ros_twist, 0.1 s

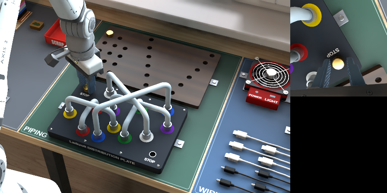R 533 -10 30, 0 0 -100, 55 84 0, 30. Camera -251 -409 939, 64 19 -74, 27 -96 -1

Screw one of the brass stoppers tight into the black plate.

twist: {linear: {x: 0.000, y: 0.000, z: 0.000}, angular: {x: 0.00, y: 0.00, z: 0.00}}
gripper: {position: 0.000}
